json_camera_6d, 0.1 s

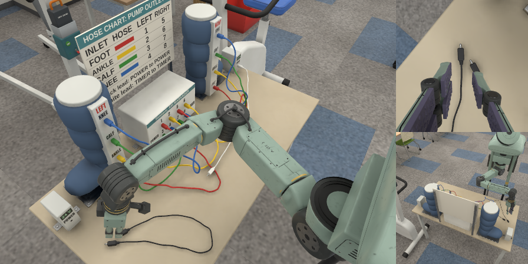R -239 273 800, -25 65 72, -9 -75 65, 27. Base. Camera 913, 2 -65 -76
{"arm": {"position": [-0.239, 0.273, 0.800], "rotation": [-0.965, -0.098, -0.245, -0.089, -0.754, 0.651], "gripper": 0.027}, "base": [0.000, 0.000, 0.000]}

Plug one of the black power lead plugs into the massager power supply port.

{"arm": {"position": [-0.248, 0.293, 0.821], "rotation": [-0.952, -0.076, -0.297, -0.141, -0.752, 0.644], "gripper": 0.027}, "base": [0.000, 0.000, 0.000]}
